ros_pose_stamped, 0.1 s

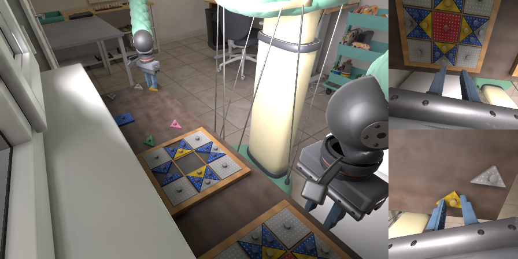R 424 -259 22, 0 0 -100, 44 -90 0, 28. L 361 629 131, 0 0 -100, 0 -100 0, 28. Base. Camera 636 751 502, -30 -74 -60, -90 42 -7
right_pose: {position: {x: 0.4240, y: -0.2591, z: 0.0222}, orientation: {x: -0.974, y: -0.227, z: 0.001, w: 0.001}}
right_gripper: {position: 0.0284}
left_pose: {position: {x: 0.3613, y: 0.6292, z: 0.1310}, orientation: {x: 1.000, y: 0.001, z: 0.000, w: 0.002}}
left_gripper: {position: 0.0284}
base: {forward: 0.0000, left: 0.0000, turn_left: 0.000}

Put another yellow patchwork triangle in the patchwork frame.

right_pose: {position: {x: 0.4236, y: -0.2592, z: 0.0224}, orientation: {x: -0.974, y: -0.227, z: 0.001, w: 0.001}}
right_gripper: {position: 0.0004}
left_pose: {position: {x: 0.3612, y: 0.6291, z: 0.1311}, orientation: {x: 1.000, y: 0.001, z: 0.000, w: 0.002}}
